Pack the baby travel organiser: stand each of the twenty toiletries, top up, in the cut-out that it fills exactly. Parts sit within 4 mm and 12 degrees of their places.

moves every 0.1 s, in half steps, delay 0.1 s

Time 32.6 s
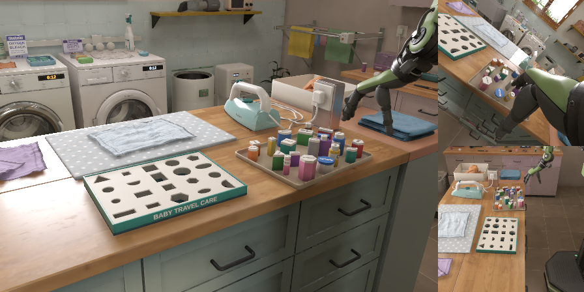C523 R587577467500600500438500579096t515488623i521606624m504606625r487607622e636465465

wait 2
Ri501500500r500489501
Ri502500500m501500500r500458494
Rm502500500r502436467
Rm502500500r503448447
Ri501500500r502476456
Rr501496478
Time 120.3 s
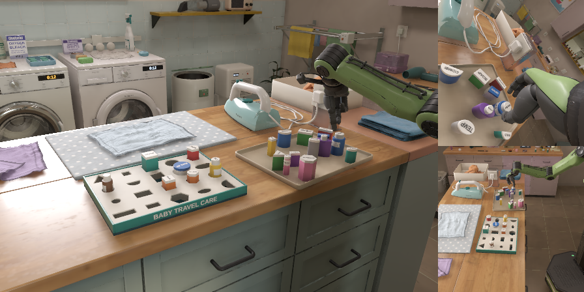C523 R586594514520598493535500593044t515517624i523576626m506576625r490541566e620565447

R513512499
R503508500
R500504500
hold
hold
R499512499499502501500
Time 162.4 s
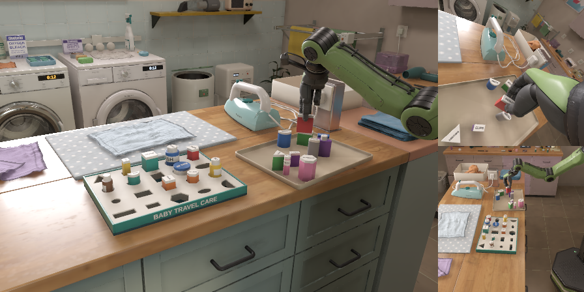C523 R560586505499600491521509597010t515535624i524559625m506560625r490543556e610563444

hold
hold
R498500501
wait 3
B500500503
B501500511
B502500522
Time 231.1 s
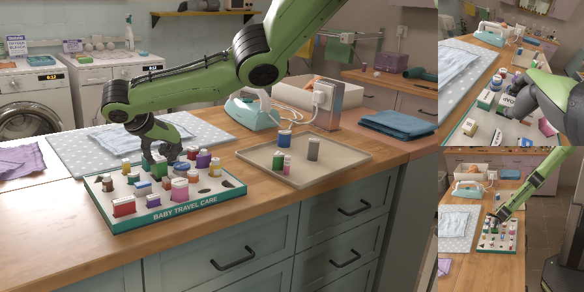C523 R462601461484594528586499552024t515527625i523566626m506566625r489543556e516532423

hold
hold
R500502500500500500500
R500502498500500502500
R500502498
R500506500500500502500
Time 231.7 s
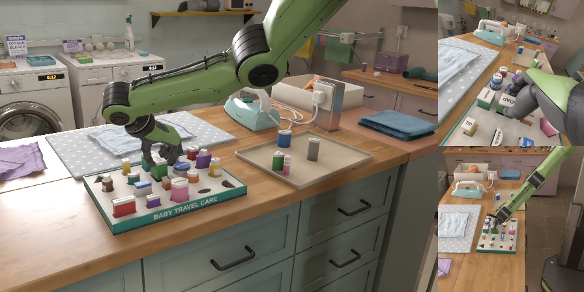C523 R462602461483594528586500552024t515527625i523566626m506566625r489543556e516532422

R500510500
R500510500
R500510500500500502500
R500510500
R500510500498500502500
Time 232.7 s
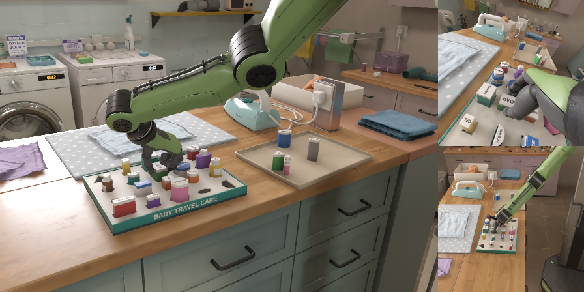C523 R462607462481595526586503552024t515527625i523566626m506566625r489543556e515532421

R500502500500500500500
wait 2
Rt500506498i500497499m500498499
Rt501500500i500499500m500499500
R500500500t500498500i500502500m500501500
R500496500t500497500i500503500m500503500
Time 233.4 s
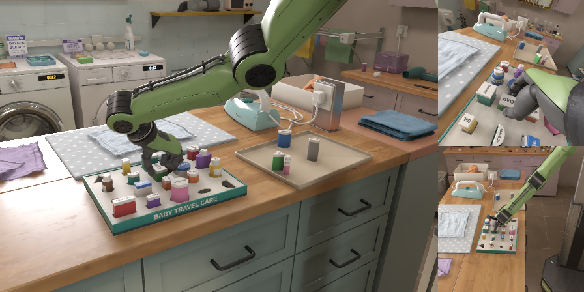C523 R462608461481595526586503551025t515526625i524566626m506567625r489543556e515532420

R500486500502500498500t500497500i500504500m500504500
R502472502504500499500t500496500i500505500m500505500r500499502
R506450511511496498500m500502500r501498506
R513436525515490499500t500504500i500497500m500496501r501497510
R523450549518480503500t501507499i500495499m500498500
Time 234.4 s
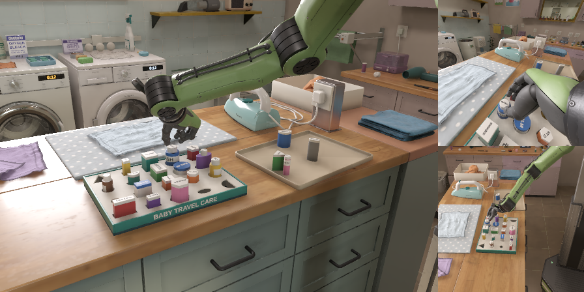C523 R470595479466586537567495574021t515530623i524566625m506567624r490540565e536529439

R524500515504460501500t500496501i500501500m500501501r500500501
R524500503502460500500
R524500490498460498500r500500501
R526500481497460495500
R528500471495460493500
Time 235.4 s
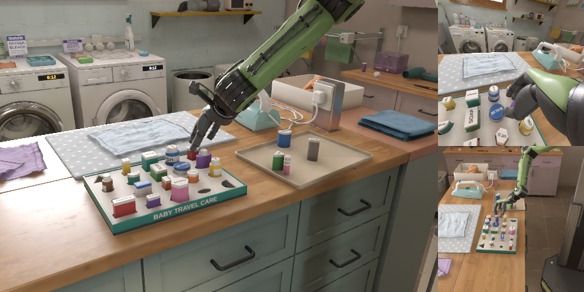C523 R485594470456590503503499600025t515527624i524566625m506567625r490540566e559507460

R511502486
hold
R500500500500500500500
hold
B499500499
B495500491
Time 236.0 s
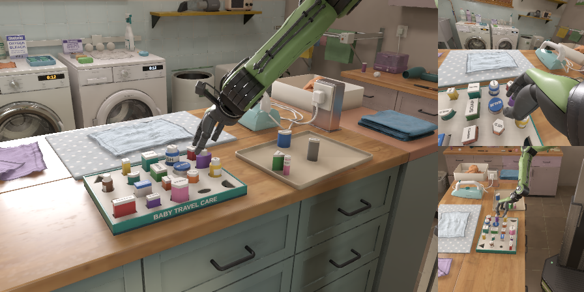C523 R487594467458591499499500600025t515527624i524566625m506567625r490540566e559504462

R502500500 B488500477
R506500503 B480501459
B472501445
R510498503 B466502436
B464502431
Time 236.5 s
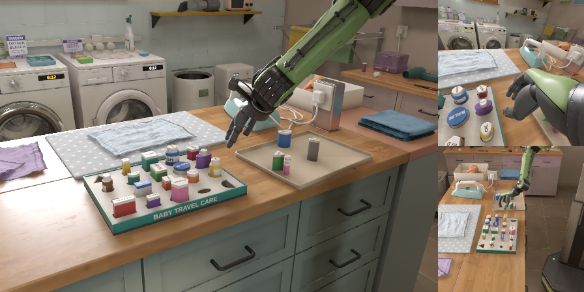C523 R512595482458591505513500599025t515527624i524566625m506567625r490540566e579504466

B464502430
R498498498 B466502435
B471502443
B477501456
R496500499 B485501472
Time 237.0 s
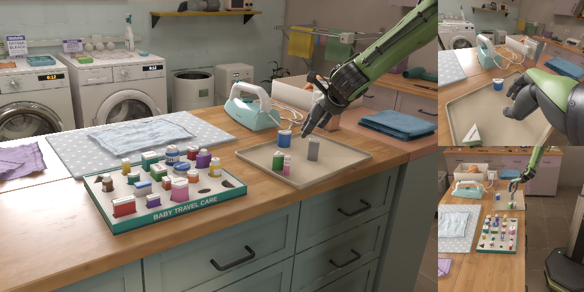C523 R566594499460590515537501593025t515527624i524566625m506567625r490540566e631503467

R491500498 B493500488
R489500498
hold
hold
hold
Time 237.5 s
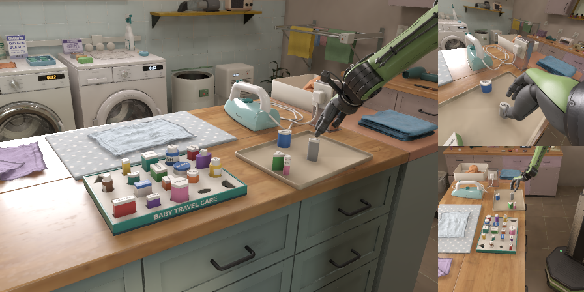C523 R569595500461591516538500592025t515527624i524566625m506567625r490540566e635504466

hold
R506500501
R506502501498498500500
R503510504
R499520504498500498500
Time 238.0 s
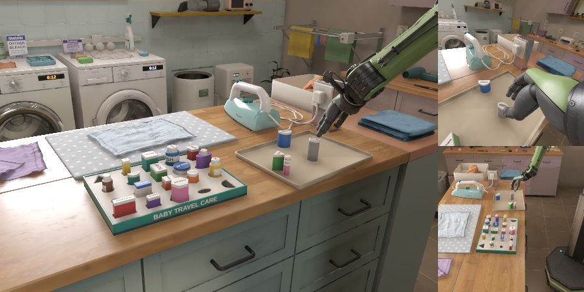C523 R571595500460591515538501593025t515527624i524566625m506567625r490540566e635503467

R493530504498500498500
R489534504496500499500
R487528505
R491520504t500504500i500497500m500496500
R494510501t500505500i500496500m500495500
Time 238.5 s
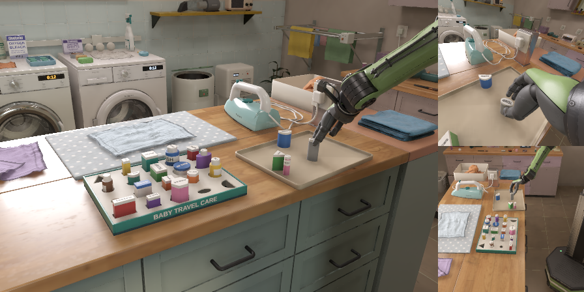C523 R568603502461591513538503592024t515527624i524566625m506567625r490540566e634513461

R498504498t500505500m500495500
R500500500500500500500t500504500i500496500m500495500
R500502500t500504500i500496500m500495500
R498502500t500504500i500496500m500495500
Rt500502499i499500500m500499499
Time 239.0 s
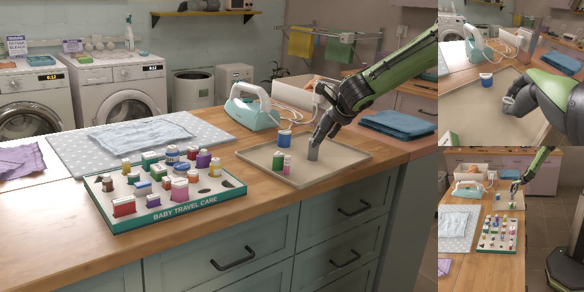C523 R568604502461591512538503592013t515532625i524561625m506560626r490540566e634514460

Rt500506498i499499499m500498498r500500499
Rt501511497i499497499m500496498r500500497
Rt501512497i500495499m500495498
Ri500495499r500500497
R500492500i499494498m500494498r500500497
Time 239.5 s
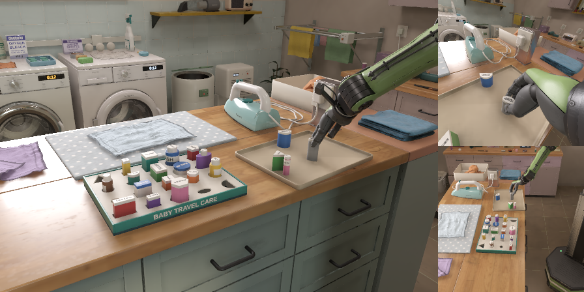C523 R568604502461591512538503592012t516534624i524561625m506560625r490540563e634514460

R500482500502500502500
R500460500505500503500r500500497
R502436500507498505500
R487426488509490502500r500501497
R459434472506480499500
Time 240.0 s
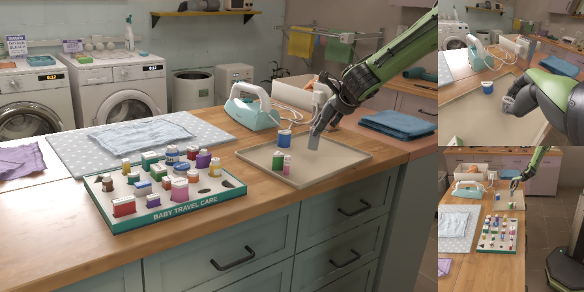C523 R568593502459590516537500593011t515534624i523561625m507560625r490540559e634505466

R434454457505474495500
R419478446502472491500r500501498
R413494439498472490500
R411498437496472493500
R409498437497472495500
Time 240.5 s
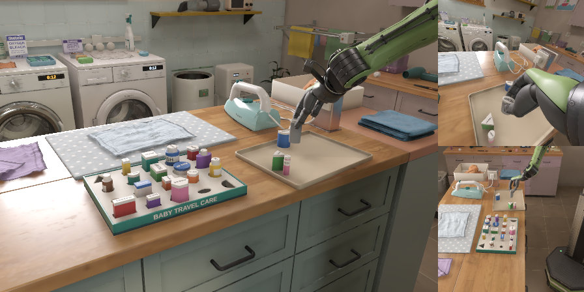C523 R549585489462592508514497599011t515534624i523561625m507560625r490542556e630506467

R409498437497472495500
R407500438495472497500
R409500437495472497500
R411500437496470499500
R411498435496470501500
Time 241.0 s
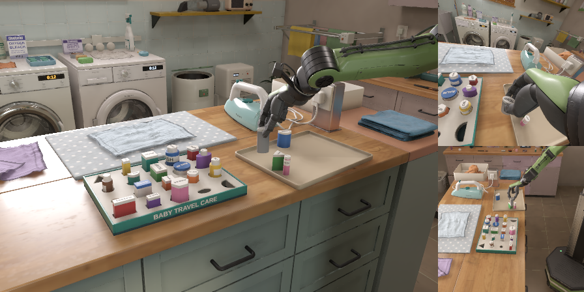C523 R525585472465594495489501599011t516534624i523561625m507560625r490542556e621528453

R411500435496470501500
R413502435498470502500
R413506435499468504500
R413510435499468506500
R426524442499472506500
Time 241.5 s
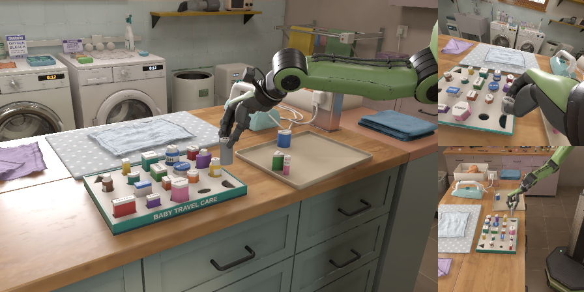C523 R502586454467593483461503592011t516534624i523561625m507560625r490542556e605542437

R446544456499478504500
R470552476498486502500
R490542492
R500526498
R502512500
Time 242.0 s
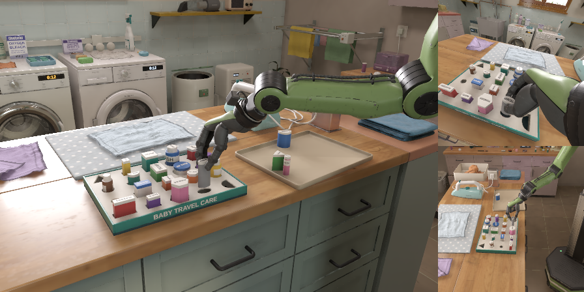C523 R492596446467592478449503586011t515534624i523561625m507560625r490542556e595546427

R502506500500500500500
hold
hold
hold
R500502500
R500506498502496500500
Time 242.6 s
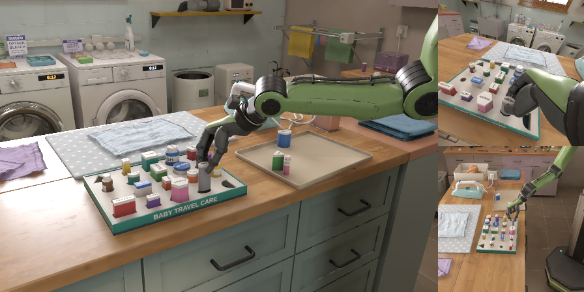C523 R492597446467592477448503586011t516534624i523561625m507560625r490542556e595546427

R500508498504494499500
R500510498
R500510500
R500508500500500500500
R500508500
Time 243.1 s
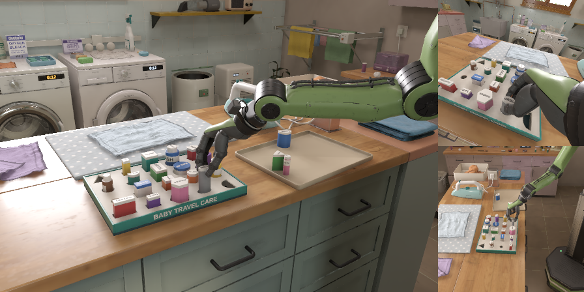C523 R492600446468592478446502584011t516534624i523561625m507560625r490542556e595547426

R500510500
R500510500500500500500
R500508500
R500508500
R500508500500498500500
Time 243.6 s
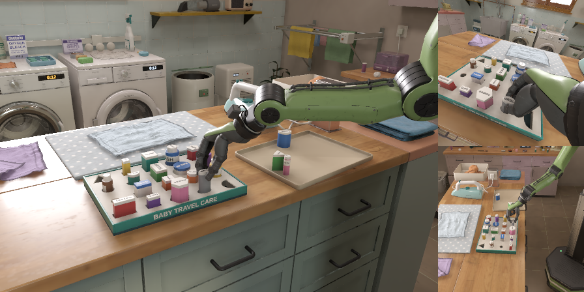C523 R492602446468592477446502584011t515534624i523561625m507560625r490542556e594547426

R500506498
R500504500t500511497i500496499r499501500
hold
hold
R500502500
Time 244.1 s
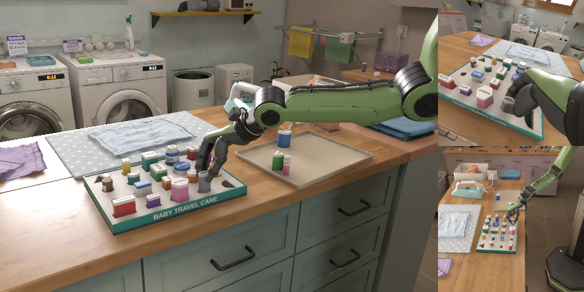C523 R492603446468592477445502584011t516534624i524561625m507560625r489543556e594547425

Rt500505498i500498499m499497499
R500500500t500499500i499500500m500499500
Rt500498500i500502500m500502500
R500498500t500498500i500503500m500503500
R500494500t500497500i500504500m500504500
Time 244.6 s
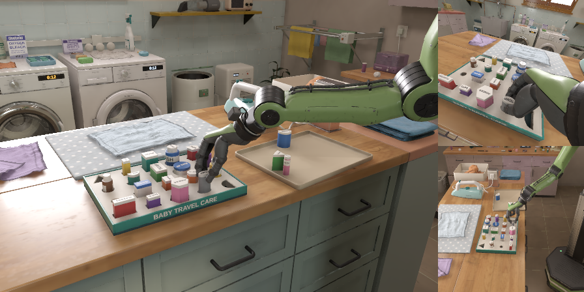C523 R492603446469592477445502584016t515532625i524563625m506561626r489543556e594547425

R500484500500500500500t500496500i500504500m500505500r500499502
R495470505502502498500i500502500r501498506
R487454515505502495500r501497507
R470452531510500488500t500496500i500503500m500504500r501498506
R450468552513496477500r500499504
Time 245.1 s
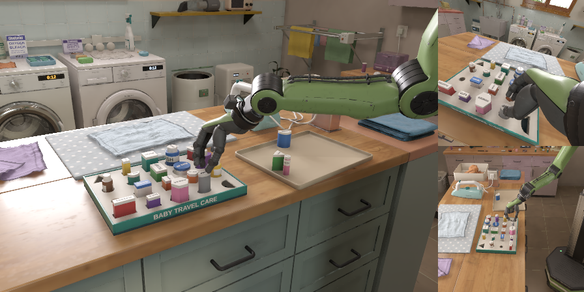C523 R490596448471594480446501584023t515528625i524566625m506566626r490540562e593546427

R441486561514494468500r500500503
R446494556510494469500
R460498543505494474500
R476498530503496483500
R489496517502496491500
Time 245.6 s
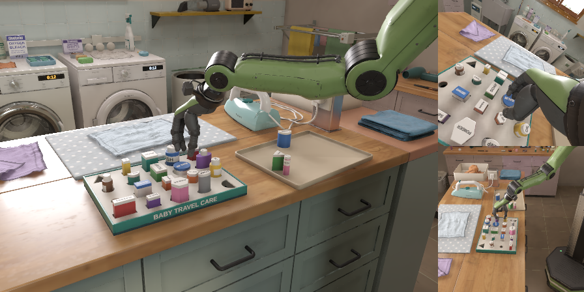C523 R478593461495599487443508582030t515525625i524569625m506570626r490540566e569538430

hold
hold
hold
hold
R500500502 B501500497
B502500488
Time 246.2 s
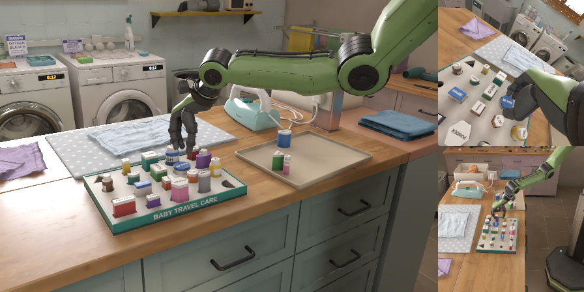C523 R478593463498599488442509581030t515525625i524569625m506570626r490540566e566536430

B504500474
R502500502500502500500 B506500459
B508500447
B509499437
R500500500 B510499429
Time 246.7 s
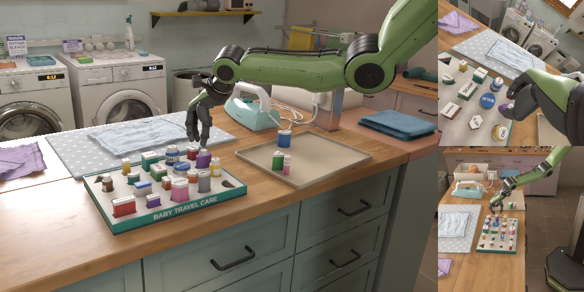C523 R489593478496599488452508587030t515525625i524569625m506570626r490540566e572536436

B511499425
R502500499 B512499424
B512499425
B511499429
R500500500 B509499435
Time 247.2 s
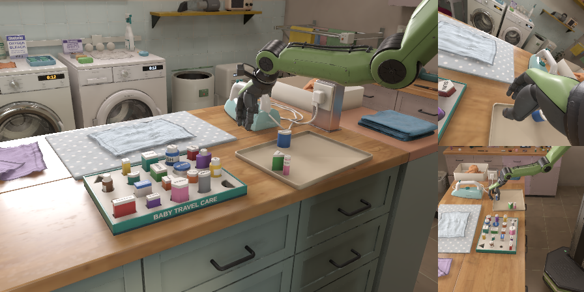C523 R521593509493599490477509597030t515525625i524569625m506570626r490540566e590536446

B508499443
B507500454
R499498499 B505500468
B502500482
R497498500
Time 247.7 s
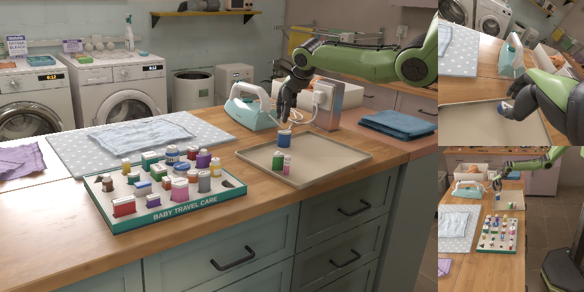C523 R549593525491599491496509600030t515525625i524569625m506570626r490540566e604536450

R499498499
hold
hold
hold
R501516501500500500500
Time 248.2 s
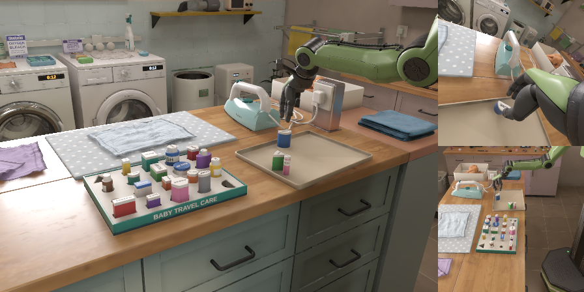C523 R550593525491599491497509600030t515525625i524569625m506570626r490540566e605536450

R503532503499500501500
R503548503
R501554501499500501500
R501546499499500501500
R500530500499500501500t500505500i500496500m500495500
